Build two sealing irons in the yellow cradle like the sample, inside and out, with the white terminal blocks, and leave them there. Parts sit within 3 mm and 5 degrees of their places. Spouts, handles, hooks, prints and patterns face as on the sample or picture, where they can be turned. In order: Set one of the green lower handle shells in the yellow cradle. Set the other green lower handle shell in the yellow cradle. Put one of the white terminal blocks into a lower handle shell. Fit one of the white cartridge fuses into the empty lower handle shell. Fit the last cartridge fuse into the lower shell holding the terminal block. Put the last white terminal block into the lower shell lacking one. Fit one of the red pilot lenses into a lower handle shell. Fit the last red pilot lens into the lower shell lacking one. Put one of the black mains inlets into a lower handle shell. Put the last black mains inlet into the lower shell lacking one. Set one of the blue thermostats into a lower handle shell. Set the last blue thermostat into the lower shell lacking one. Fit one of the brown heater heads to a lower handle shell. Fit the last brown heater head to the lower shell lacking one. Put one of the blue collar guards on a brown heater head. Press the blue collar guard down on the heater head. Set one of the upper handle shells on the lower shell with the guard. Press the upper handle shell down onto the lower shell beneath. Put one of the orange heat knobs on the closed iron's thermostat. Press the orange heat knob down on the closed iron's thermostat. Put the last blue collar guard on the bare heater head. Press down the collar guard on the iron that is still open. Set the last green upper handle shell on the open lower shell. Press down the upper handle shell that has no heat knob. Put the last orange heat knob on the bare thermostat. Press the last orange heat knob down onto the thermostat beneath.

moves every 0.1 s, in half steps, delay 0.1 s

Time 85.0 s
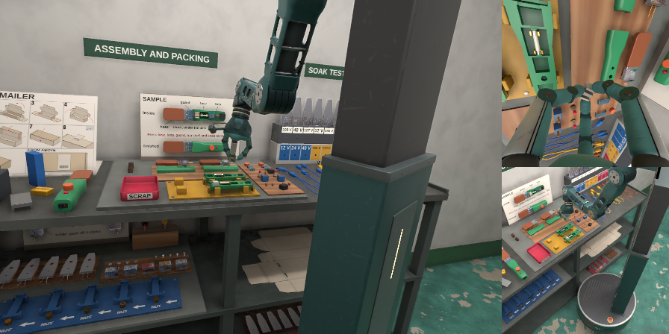C516 R487563517492594534521468592019t500489651i518511652m482510652e514505451

R470494436464556506500
R476496432464552501500
R482498439469546497500
R483500451476542496500
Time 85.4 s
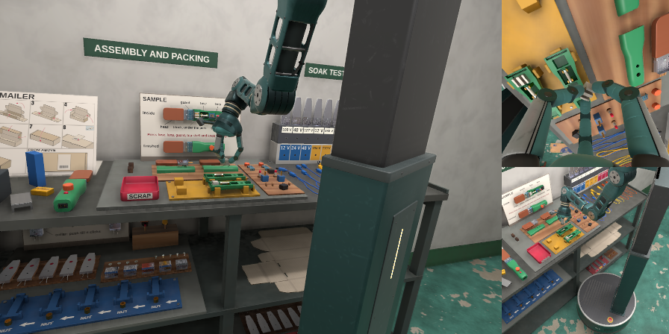C516 R480562502498600510562494578019t500489651i518511652m482510652e514506448

R472502470486548496500
R462506487496558498500
R458514496500560500500
R461520500501552503500
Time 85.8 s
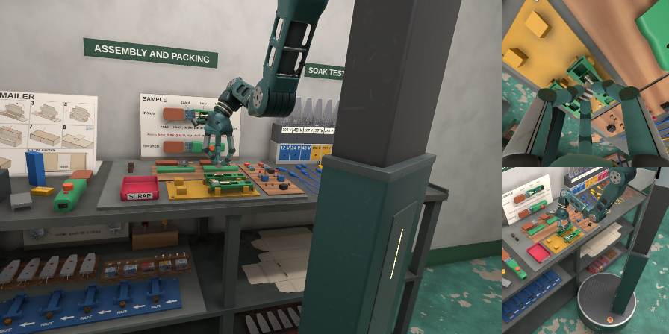C516 R475563496502600501584498555019t500489651i518511652m482510652e513507444

R474524499502534501500
R491524500
R500516500500504500500
hold
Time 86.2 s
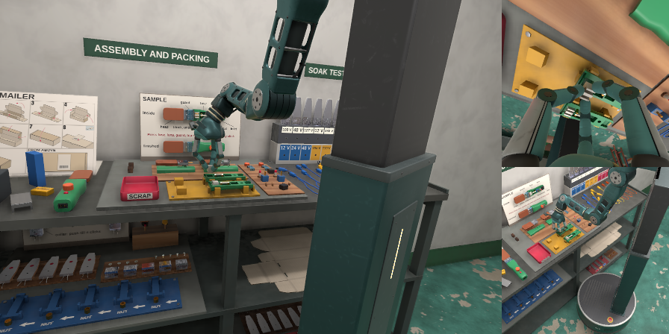C516 R469568496502600501595497531019t500489651i518511652m482510652e513508442

R500500500
hold
hold
R497506501501498494500
R497510501499496488500
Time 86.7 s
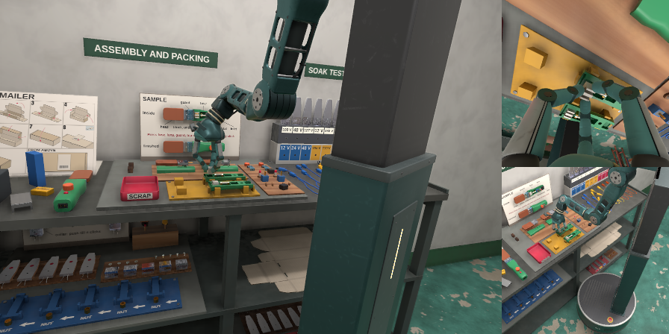C516 R469568496502600501595498530019t500489651i518511652m482510652e513508442

R497512501498498490500
R498512499
R500512500
R500510500
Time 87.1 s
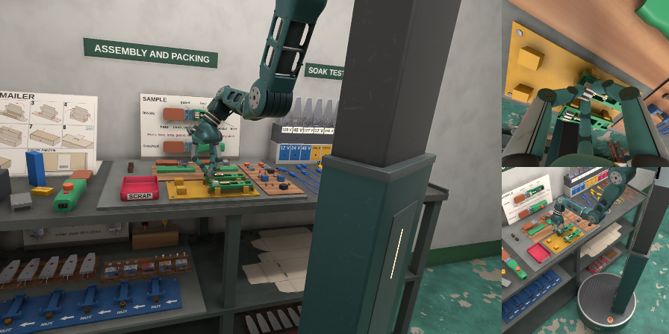C516 R469571496508600500594492532019t500489651i518511652m482510652e511507444

hold
hold
hold
Rt500494503i506503500m494503500
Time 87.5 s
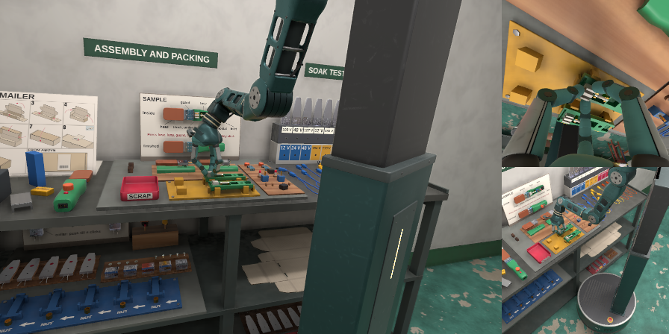C516 R469572496508600500595492532019t500489651i518511652m482510652e511507444

Rt500491504i509505500m491505500
Rt500489504i509505499m491505499
Rt500499500i503502500m496502500
Rt500504498i498499500m502499500
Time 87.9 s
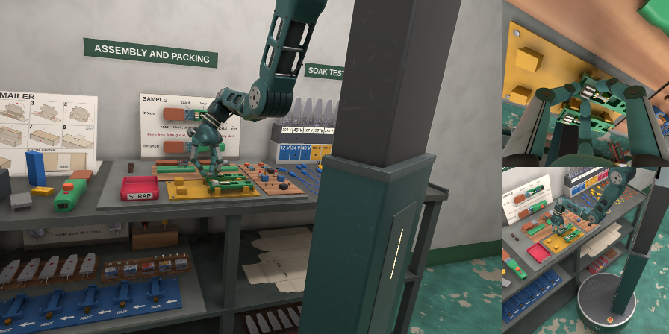C516 R469572496508600500595492532037t500480655i526515651m474515652e511507444

Rt500506498i496498501m504498501
hold
Rm502499500
hold
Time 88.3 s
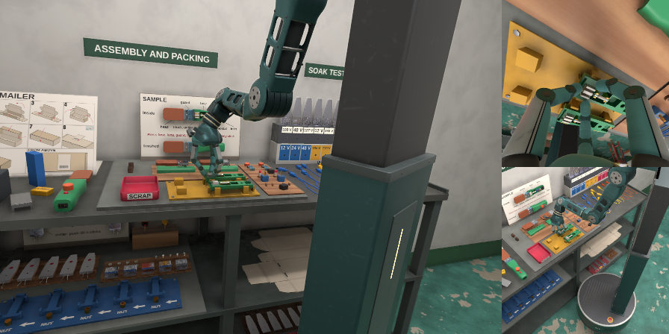C516 R469572496508600500595492532028t500486653i523513652m477513653e511507444

hold
R500494500
R500488500
R500486500
R500488500
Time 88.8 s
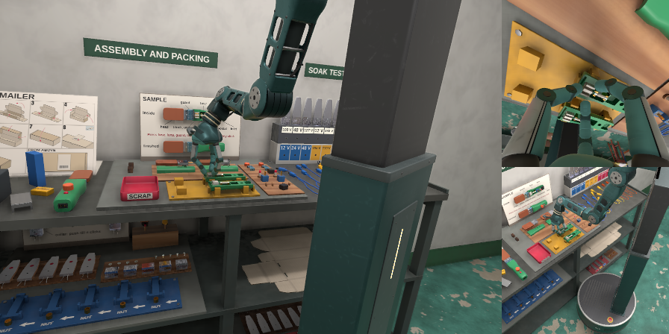C516 R469571496508600500594492532028t500486653i523513652m478513653e511507443

hold
R500498500
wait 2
R510494507500506500500t500497500i496498500m504497500
R524488515502514501500
